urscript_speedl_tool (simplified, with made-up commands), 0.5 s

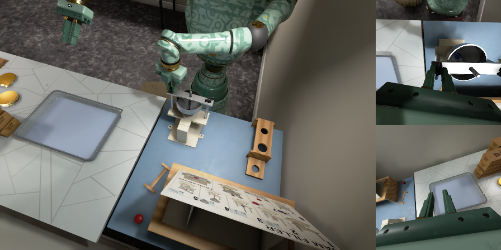R -403 440 612, -29 65 -71, -92 1 38, 22. L -37 600 545, 1 100 0, 87 -1 -49, 17. Base. Camera 875, 4 85 52, 100 -5 0

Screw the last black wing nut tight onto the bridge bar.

right: speedl(in_tool([0.000, 0.000, 0.000, 0.00, 0.00, 0.00]), a=5)
right: rq_move(204)
left: speedl(in_tool([0.000, -0.001, 0.000, 0.01, 0.00, 1.90]), a=5)
left: rq_move(255)
set_base([0.000, 0.000, 0.000])
